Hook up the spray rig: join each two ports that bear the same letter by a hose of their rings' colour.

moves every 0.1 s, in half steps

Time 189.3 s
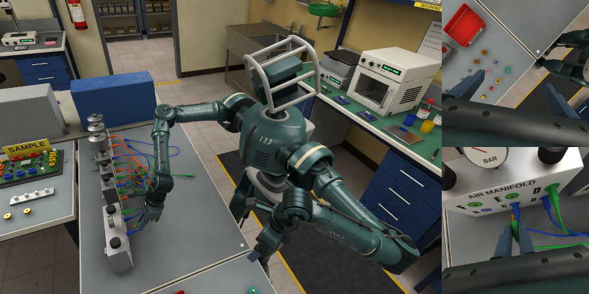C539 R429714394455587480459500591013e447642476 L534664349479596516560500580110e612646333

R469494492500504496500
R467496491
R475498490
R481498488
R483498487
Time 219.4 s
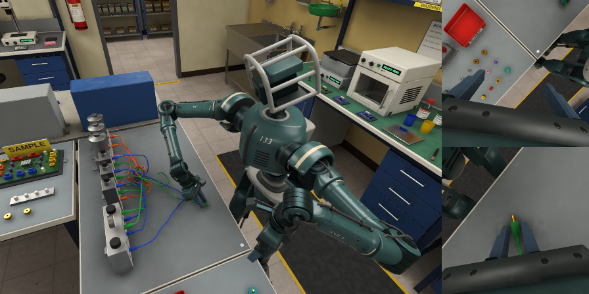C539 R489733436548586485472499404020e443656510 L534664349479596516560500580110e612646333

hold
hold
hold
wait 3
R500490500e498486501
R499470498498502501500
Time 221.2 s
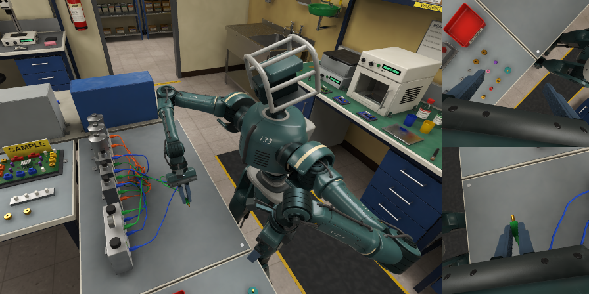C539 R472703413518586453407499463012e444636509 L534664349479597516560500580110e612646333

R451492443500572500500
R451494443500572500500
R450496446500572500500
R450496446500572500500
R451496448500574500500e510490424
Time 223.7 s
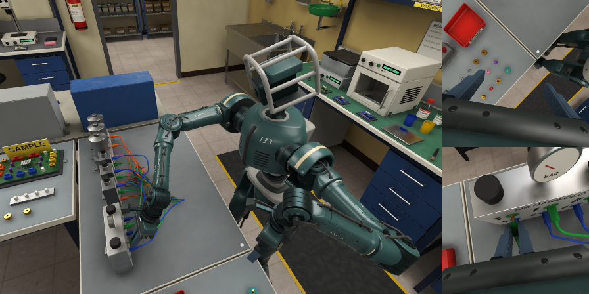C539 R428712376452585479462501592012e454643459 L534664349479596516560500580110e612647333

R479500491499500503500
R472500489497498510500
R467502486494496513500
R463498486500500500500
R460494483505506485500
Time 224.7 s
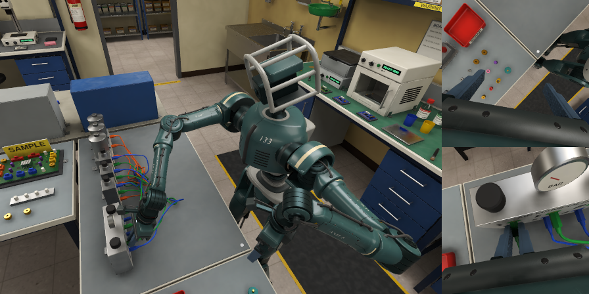C539 R426712375453586480462500592012e455644457 L534665348479596516560500580110e612646333

hold
R497498499
hold
R497498497
R485500495497498510500
R474500488494496513500
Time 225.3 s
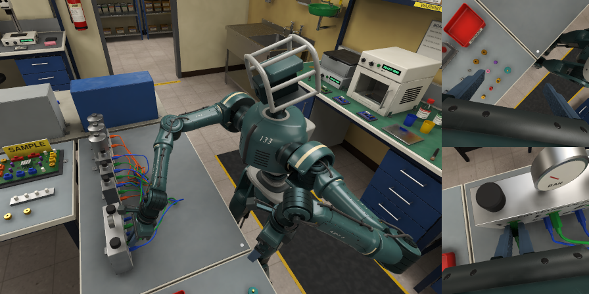C539 R426713375451585479461500592012e455644458 L534664349479596516560500580110e612646333

R467498486500500500500
R462496484504506488500
R460498483500504500500
R460500485490500519500
R478500491490498519500
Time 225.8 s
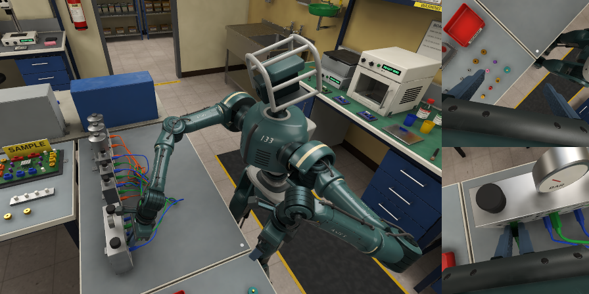C539 R426712375453586481462500592012e457645456 L535664349479596516560500580110e612646333

R496498500493500509500
R500498500495500504500
hold
hold
hold
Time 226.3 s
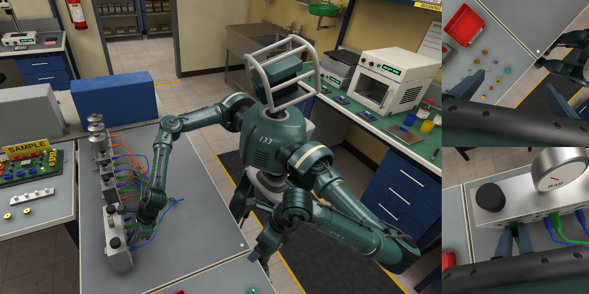C539 R426712375453586479461501592012e455645458 L534664349479596516560500580110e612646333

R499498498501500502515
R499500498500500500500
hold
R503500501
R508488504e499486503
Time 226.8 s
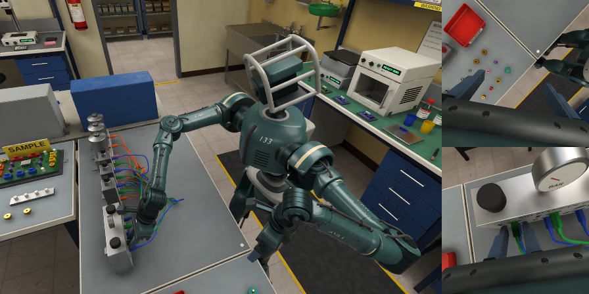C539 R426712375453586479461501592027e455645458 L534665349479596516560500580110e612646333

R514474508500500500533e498472505
R528456513
R546442519
R568438528
R586444537
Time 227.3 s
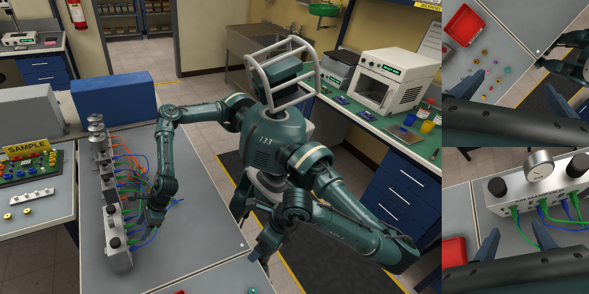C539 R438699380453586479461501592060e454635463 L534664349479596516560500580110e612646333

R601450544e501448521
R609454547e506450515
R606458546e510454509
R599462542e511462502
R576472534e512472498
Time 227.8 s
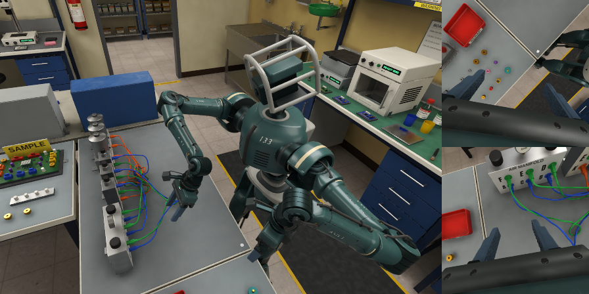C539 R464688392452585479461501592060e455622467 L534664349479596516560500580110e612646333

R553482521
R527492509
hold
hold
hold
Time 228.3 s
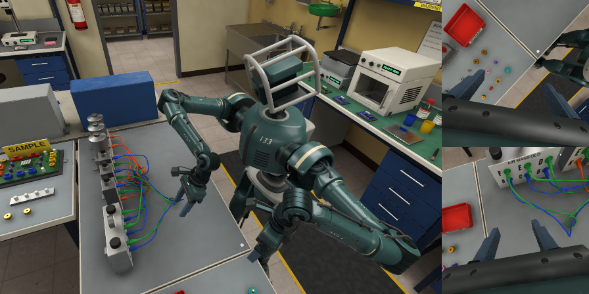C539 R469686394452586479461501592060e456620466 L534664349479596516560500580110e612646333

hold
hold
hold
hold
hold
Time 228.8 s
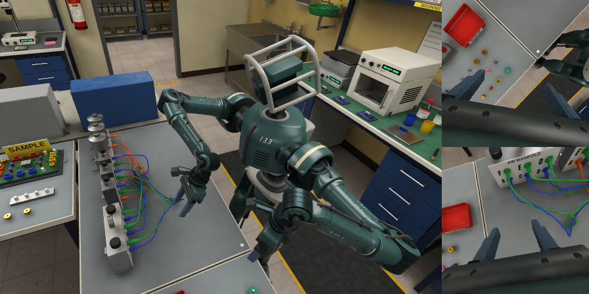C539 R469686394453586479461501592060e456620466 L534664349479596516560500580110e612646333

done
